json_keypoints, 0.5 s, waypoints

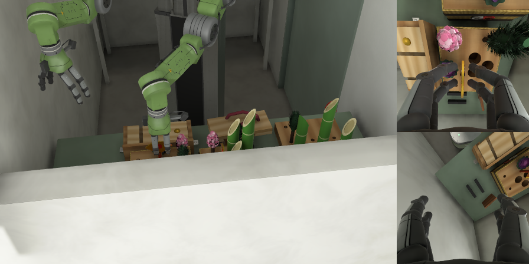R 564 -154 304, 0 0 -100, 14 99 0, 126, tips 18 -74 147, 18 74 147, -18 74 147, -18 -74 147. L 544 154 133, 0 0 -100, 90 44 0, 20, tips 18 18 147, 18 -18 146, -18 -18 146, -18 18 147. Base. Camera 1433 644 1188, -66 -27 -70, -35 94 -3
{"right": {"points": [564.0, -154.1, 424.3, 553.9, -226.3, 304.2, 574.0, -81.6, 304.4], "thumb": [18.4, -73.8, 146.7], "index": [18.4, 73.7, 146.7], "middle": [-18.4, 73.7, 146.7], "ring": [-18.4, -73.7, 146.7]}, "left": {"points": [543.6, 154.2, 253.5, 561.4, 162.6, 133.5, 525.8, 145.1, 133.5], "thumb": [18.2, 18.0, 146.7], "index": [18.4, -17.8, 146.4], "middle": [-18.4, -17.8, 146.5], "ring": [-18.4, 17.6, 146.5]}, "base": [0.0, 0.0, 0.000]}

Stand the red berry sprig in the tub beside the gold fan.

{"right": {"points": [563.9, -153.4, 424.4, 553.8, -225.6, 304.4, 573.9, -80.9, 304.5]}, "left": {"points": [532.4, 162.7, 309.6, 560.3, 176.4, 189.6, 504.8, 148.5, 189.6], "thumb": [18.2, 29.5, 146.7], "index": [18.4, -29.2, 146.4], "middle": [-18.4, -29.2, 146.5], "ring": [-18.4, 29.0, 146.5]}, "base": [-0.5, 0.3, 0.000]}
